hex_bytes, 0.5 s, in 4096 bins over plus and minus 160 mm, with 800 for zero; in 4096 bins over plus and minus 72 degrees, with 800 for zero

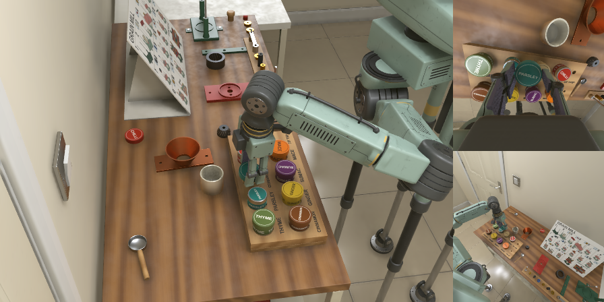R 62 841 813, -5 99 15, -32 -16 93, 51. Base. Camera 1817, 1 70 72, 100 -1 0

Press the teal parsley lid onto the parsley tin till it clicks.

88D6548E37F37F9812A9F800800800
